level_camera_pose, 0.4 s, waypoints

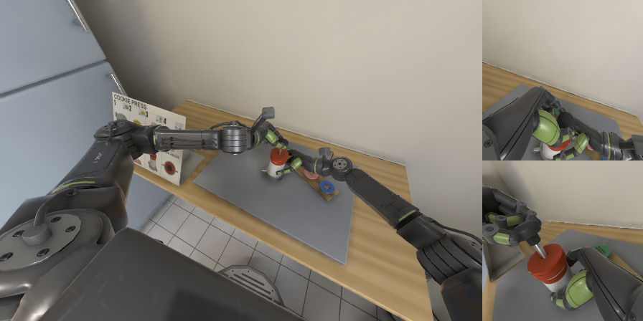R 146 510 409, -84 53 -7, -8 1 100, 51, tips 15 13 124, 24 79 126, 7 81 125, -10 43 56, -22 42 51. L 140 381 413, 79 62 3, 4 1 -100, 19, tips 18 -20 125, 15 -65 125, 6 -45 63, -10 -43 56, -22 -42 51. Base. Camera 586, 0 76 65, 100 0 0
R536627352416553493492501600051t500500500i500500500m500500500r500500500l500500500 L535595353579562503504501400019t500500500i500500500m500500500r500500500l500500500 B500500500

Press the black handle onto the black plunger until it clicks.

R536627352416553493492500600038t500499500i500499500m500499500l501499501 L535596353579562503504500400006t500501500i500501500r499500501
